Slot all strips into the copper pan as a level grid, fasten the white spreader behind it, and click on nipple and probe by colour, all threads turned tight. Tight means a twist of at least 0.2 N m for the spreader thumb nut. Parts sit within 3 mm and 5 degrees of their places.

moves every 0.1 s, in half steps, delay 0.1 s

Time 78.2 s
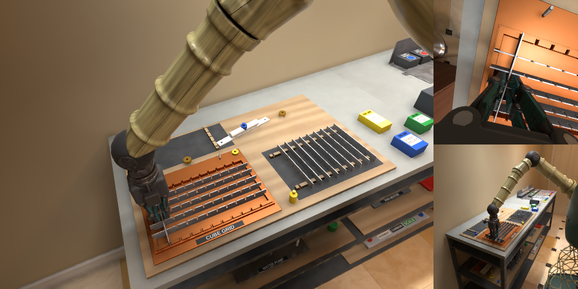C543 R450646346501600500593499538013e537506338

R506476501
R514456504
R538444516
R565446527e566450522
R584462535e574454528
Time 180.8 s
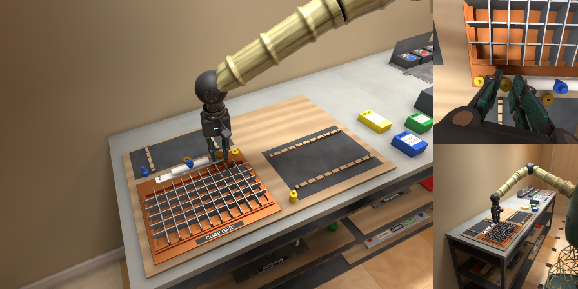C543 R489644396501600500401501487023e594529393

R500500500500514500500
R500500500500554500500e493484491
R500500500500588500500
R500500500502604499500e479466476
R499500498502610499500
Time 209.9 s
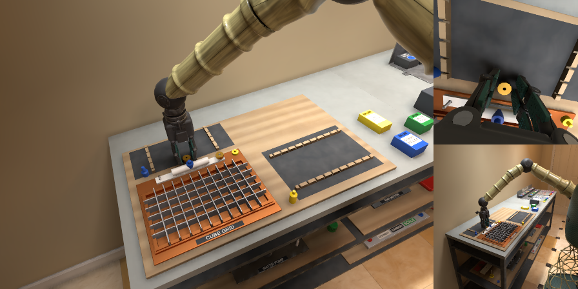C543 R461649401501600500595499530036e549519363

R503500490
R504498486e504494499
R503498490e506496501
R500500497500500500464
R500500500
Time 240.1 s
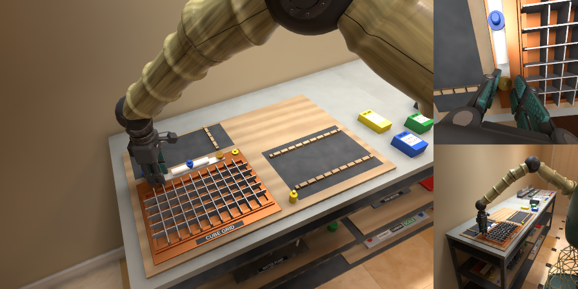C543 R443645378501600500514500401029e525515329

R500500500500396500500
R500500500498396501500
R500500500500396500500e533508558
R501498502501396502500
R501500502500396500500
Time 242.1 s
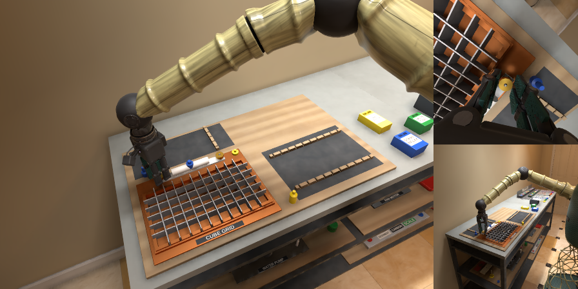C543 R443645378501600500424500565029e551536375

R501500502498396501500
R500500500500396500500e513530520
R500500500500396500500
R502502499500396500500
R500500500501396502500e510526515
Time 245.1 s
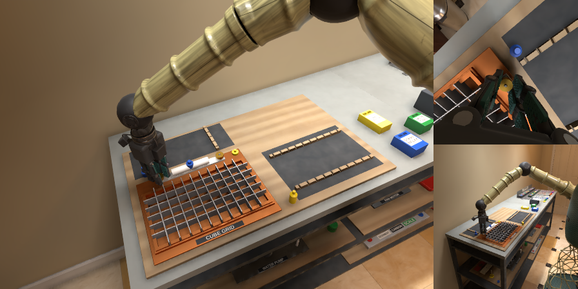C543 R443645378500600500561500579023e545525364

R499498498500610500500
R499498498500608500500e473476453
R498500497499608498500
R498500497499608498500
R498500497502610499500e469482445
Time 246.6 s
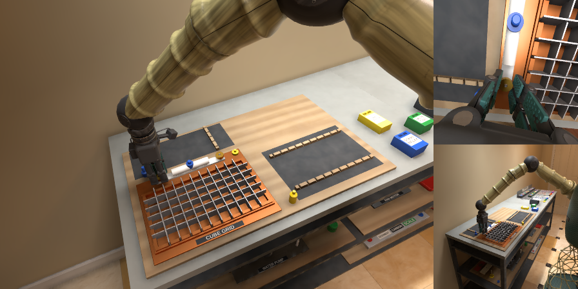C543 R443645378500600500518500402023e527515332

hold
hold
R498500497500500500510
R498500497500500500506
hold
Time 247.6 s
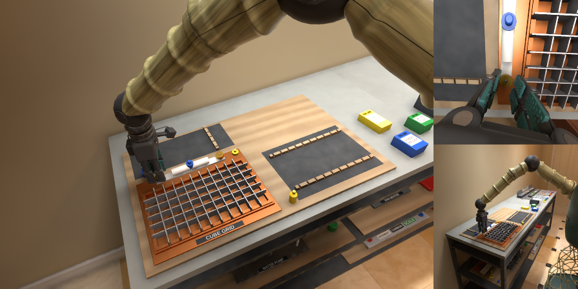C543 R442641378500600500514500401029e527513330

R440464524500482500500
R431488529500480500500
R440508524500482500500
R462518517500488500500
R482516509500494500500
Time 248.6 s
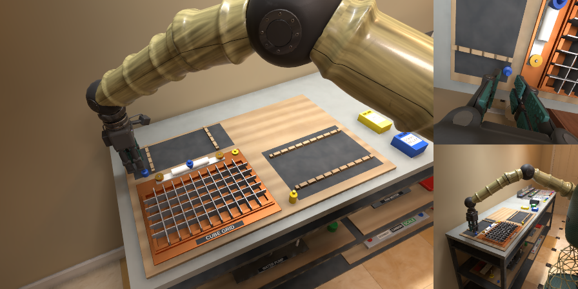C543 R425638385501600500531499405029e521528335

R502538499e496516508
R500546500e495524509
R501540502e492522506
R503530500e492516503
R502518499e497510502
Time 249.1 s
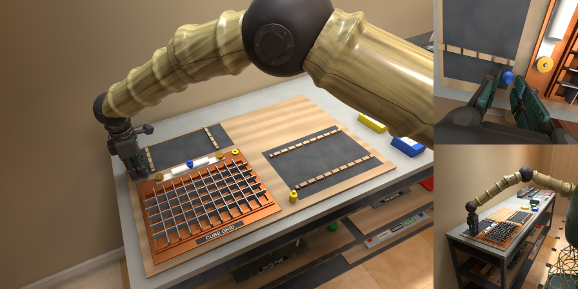C543 R426648385500600500532500405029e519533337

Re498504501
hold
R500498500502500499470
hold
R499500498
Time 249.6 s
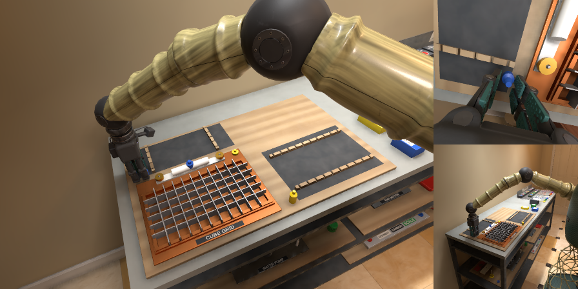C543 R426649385501600501532500405022e519533337

hold
R499500498
R488500494
R475500491
R479500493
R493500498501500502510
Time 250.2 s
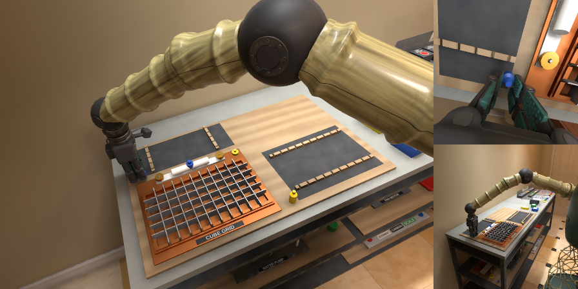C543 R423649384501600501532500405021e517536336

R502500499500500503509
hold
hold
R501500502
R514498504
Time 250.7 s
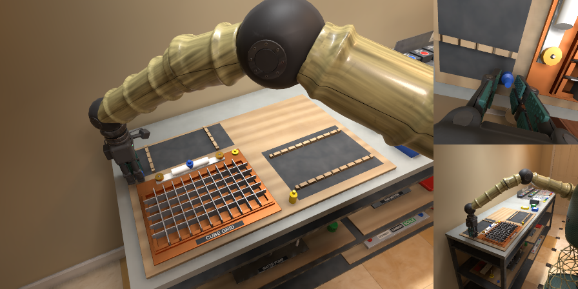C543 R422649384500600501532500405030e517536336

R525498509
R518498506
R507500502
hold
hold
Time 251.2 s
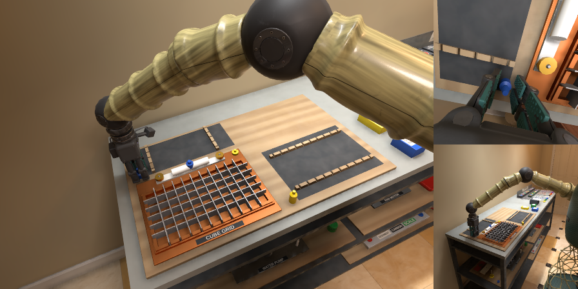C543 R426650385500600500532500405030e519533337

R500498500500500500470
hold
hold
hold
R502496499
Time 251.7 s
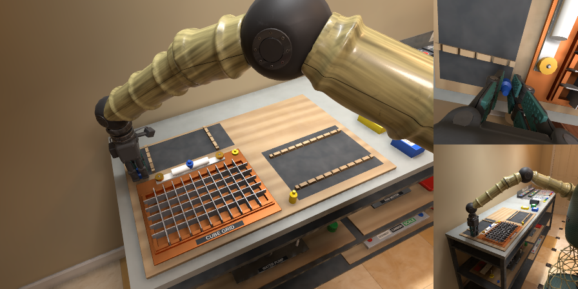C543 R426649385500600500532500405018e519533337

R503478500
R507456499
R526438500e526446500
R547432501e538428500
R571442505499500498500e548420500
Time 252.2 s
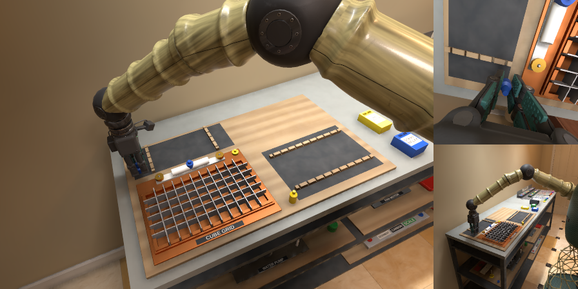C543 R429639385500600501532501405018e525521336

R589464506e554422503
R597484507e555430508
R599496508e553440509
R595504507e549450510
R586508506e542460510
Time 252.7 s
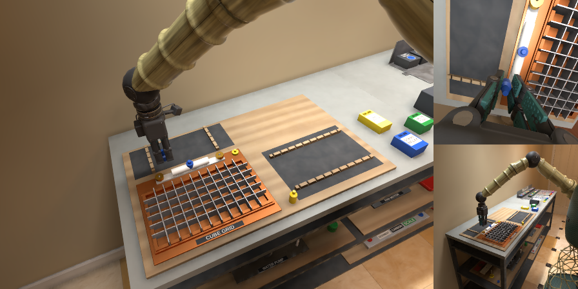C543 R454633387500600500532500405018e539503337

R562514504500502497500e527478509
R538516503e513492507
R517512502e502498503
hold
hold
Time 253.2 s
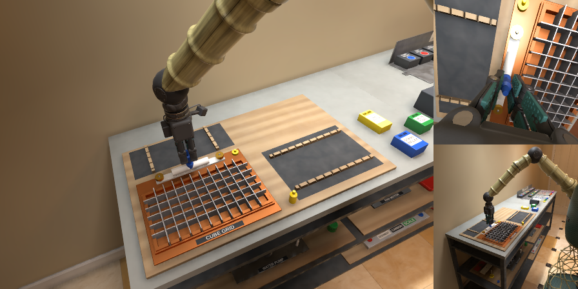C543 R466636388501600500532500405018e543500339

hold
R500502500
R502502499498500501500
R502504499
R501506502
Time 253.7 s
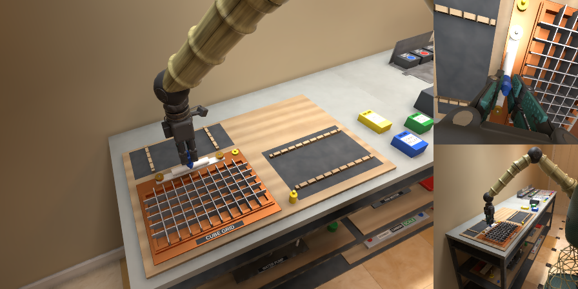C543 R467636387501600500531499405018e543500339

R500510500
R499512498
hold
hold
hold
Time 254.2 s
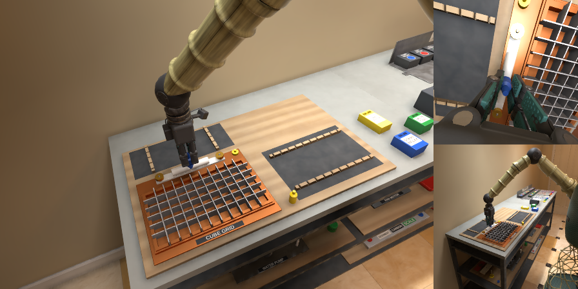C543 R467638387501600500532499405018e543501340

R502508499
R500518500
R500524500
R502528499
R502536499
R500544500
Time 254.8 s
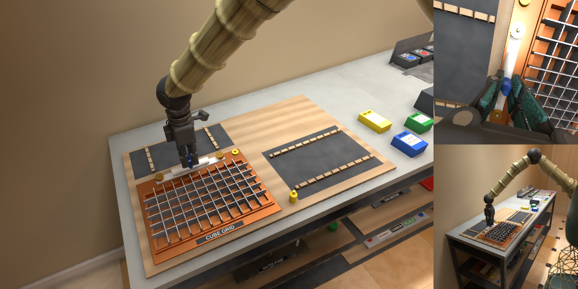C543 R467640387499600500532500405018e542502340

hold
R502540499
R502528499
R502514499
R502504499
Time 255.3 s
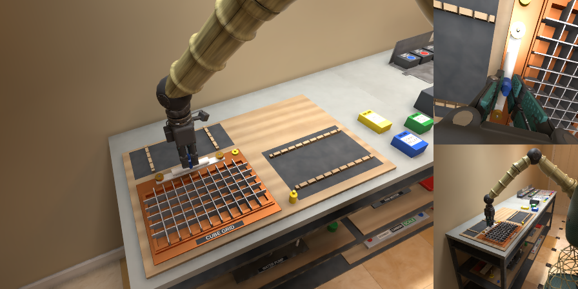C543 R467640387500600500531500405018e542502340

R502496499
R502494499
hold
hold
R502494499500500500513
hold
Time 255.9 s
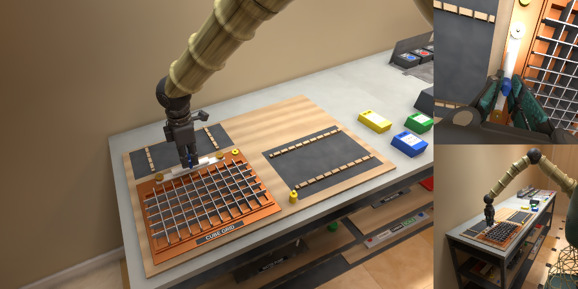C543 R467640387500600500532500405018e542502339

hold
hold
R498488501
R500466500
R509442495500498500500e525468490
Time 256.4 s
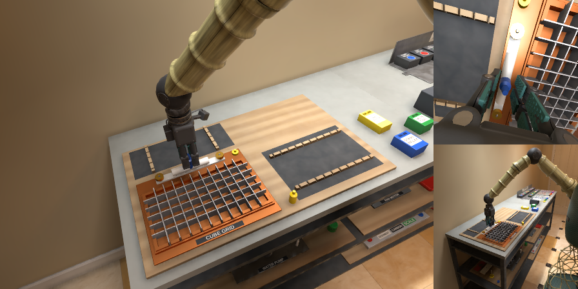C543 R467638388500600500531500405031e543499338

R523426487e542452485
R547434478499496498503
R574458467499494498500
R589480460500492500500
R593492457500492500500e559448481
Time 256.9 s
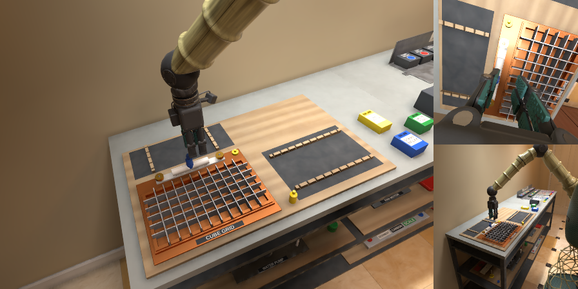C543 R476623383500600500534500406034e554487334

R595498455500492497500e557454485
R594502458500492497500
R594502458499492498500
R595500455499492498500
R596500457499492498500
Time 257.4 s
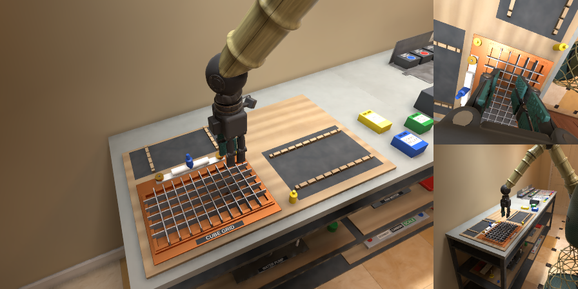C543 R505622369500600500542500409034e573472327

R594500458499492498500e558468487
R592506458499492498500e555472489
R592514458499492498500e547478488
R583530462499494498500e526488494
R568548469502494499500e501502507
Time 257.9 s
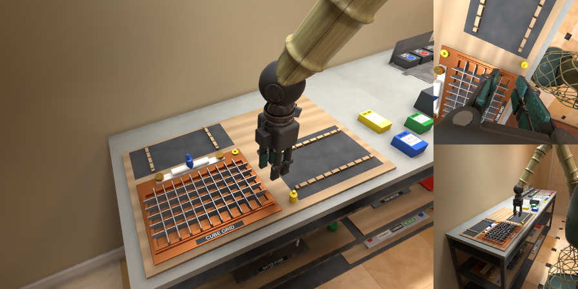C543 R530624357500600500549500413034e586465324

R545556480e481514518
R523550490499498498500e472518520
R508532497
hold
hold
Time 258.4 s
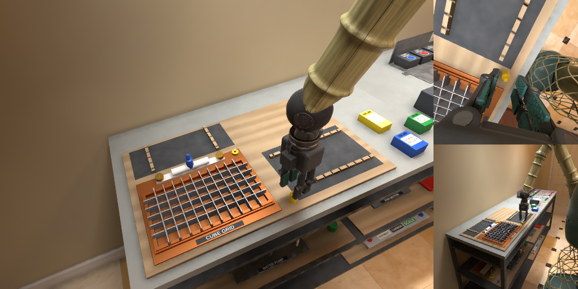C543 R539636354500600500551499414034e581469327

hold
hold
R500504500500494500500
R500508500500488500500
R501510502500488500500
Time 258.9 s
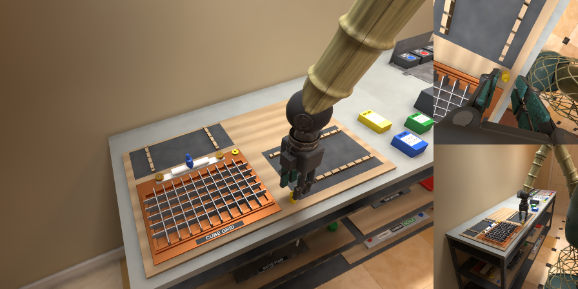C543 R539636353501600500554499416034e581469329

R501510502500490500500
R500520500500494500500
R500532500
R500538500
R500536500
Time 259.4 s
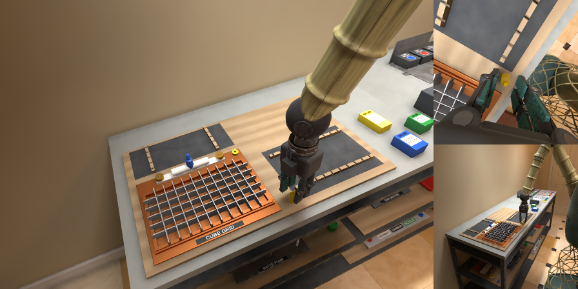C543 R539642354501600499559499419034e576473332

R500524500
R500510500
hold
hold
R499500498500500500465
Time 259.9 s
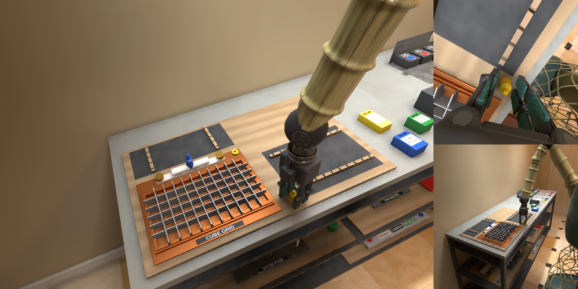C543 R539647354501600500559499419034e573475334

hold
hold
hold
R500496500
R495478507
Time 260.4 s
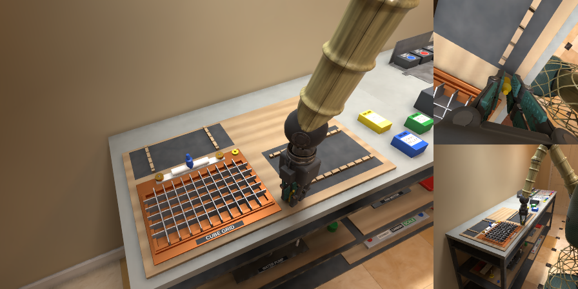C543 R539647354501600499559499419016e573476334

R487460516
R470454536e535486505
R453460560e526500520
R440476576e508514532
R437488581e490526539
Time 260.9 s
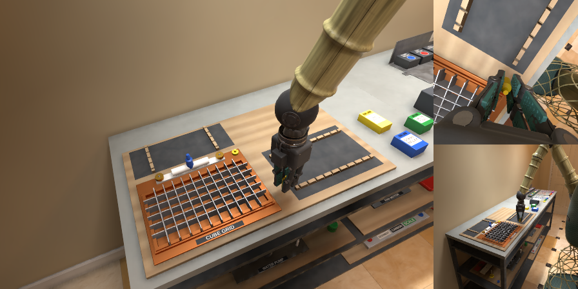C543 R533638362501600499559499419015e579473335

R435496582e481532541
R435498582e480536542
R434500581e477538541
R435502579e475540540
R440504576e474542538
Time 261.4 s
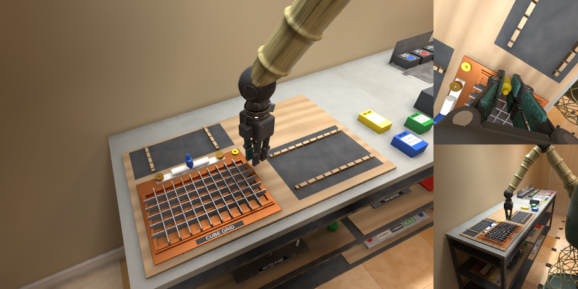C543 R514636387501600499559498419015e574484349

R444506570e475542536
R458510554e477534526
R473512534e482526516
R487508516e491512507
Re497504502
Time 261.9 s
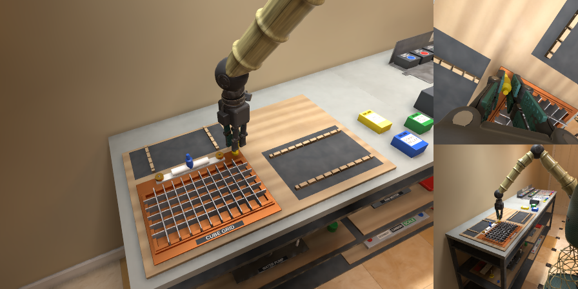C543 R502639402501600499559499419015e569493356

hold
hold
R500504497
R500508497500498500500
R500512497
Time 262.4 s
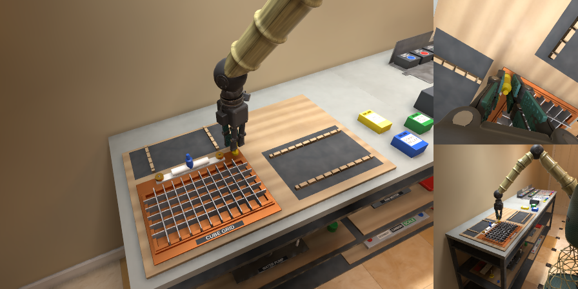C543 R502640402501600500559499419015e568493356

R500512500
hold
hold
hold
R499510498
R499520498
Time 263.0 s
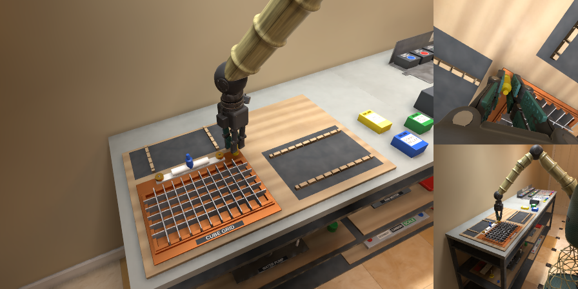C543 R502641402501600500560499420015e568494356

R499528498
R500534500500500500500
R500538500
R500542500
hold
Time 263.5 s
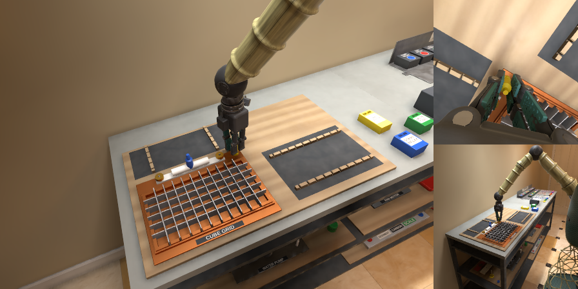C543 R502643402500600501560500420015e566495357

R500540500
R500528500
R500514500e502506506
R499504498e507500505
R499496498
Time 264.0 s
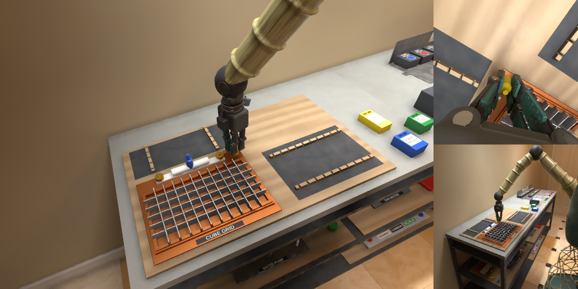C543 R502643402501600501560500420015e567495356

R499494498
hold
hold
R499494498500500500514
hold
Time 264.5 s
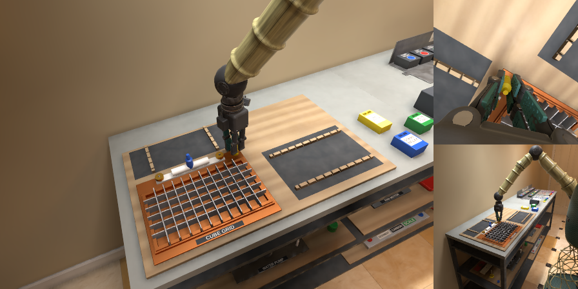C543 R502643402501600500560500420015e567495356

hold
hold
R502490499
R502470499
R504444489
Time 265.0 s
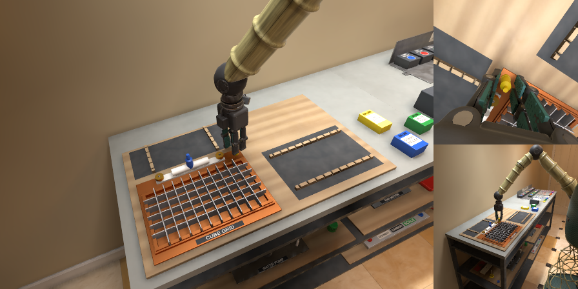C543 R502640402501600500560500420029e568493355

R510424474
R516416462500500500540e544444460
R518414455500500500540e550444457
R520416454499500498540
R518422455499500498532
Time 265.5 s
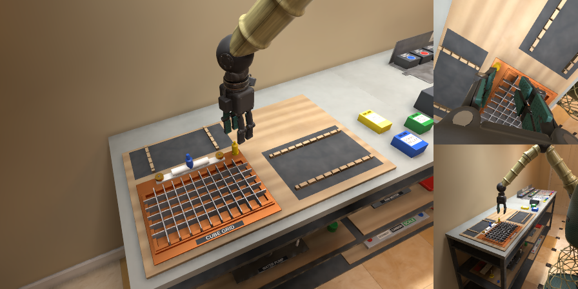C543 R506618392500600501560500420071e580478343

R516436462
R512452473
R508474484
R501490494
hold
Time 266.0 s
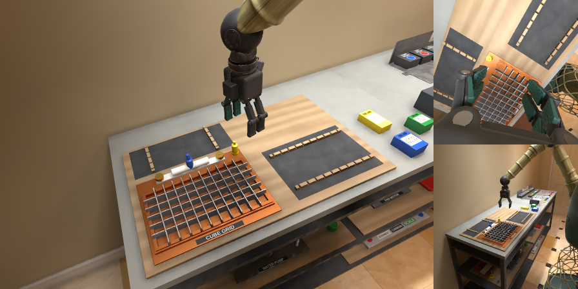C543 R509607385501600500560500420080e585471335

hold
hold
hold
hold
hold
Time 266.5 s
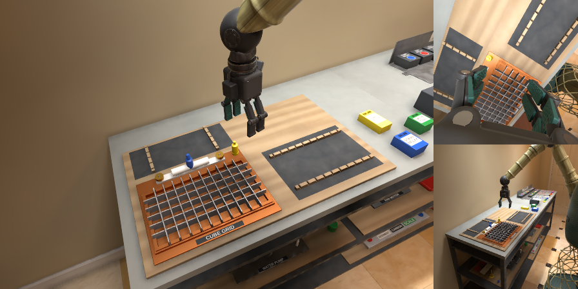C543 R509607386501600500560500420080e585471335

hold
hold
hold
hold
hold
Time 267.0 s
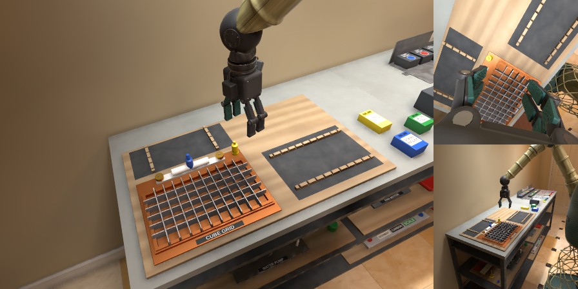C543 R509607386501600500560499420080e585471335

done
